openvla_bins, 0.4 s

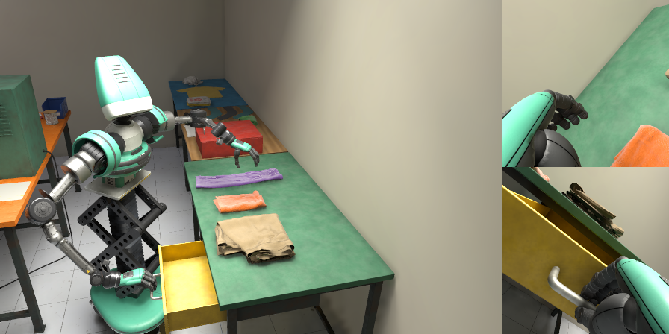R -416 495 1628, 54 68 50, 80 -60 -4, 0, tips 16 44 123, 20 59 125, 4 58 125, -12 62 122, -28 60 109. L -19 -11 1948, 19 90 40, -97 12 21, 76, tips 15 -1 125, 21 -92 126, 4 -92 126, -12 -92 122, -27 -92 108. Base. Camera 1841, 1 -90 -43

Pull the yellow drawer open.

124 128 128 128 128 128 0 127 127 129 128 128 128 128 128 128 128 128 128 128 128 128 128 128 128 128 128 128 201 128 128 128 128 128 128 128 128 128 128 128 128 128 128 128 128 128 128
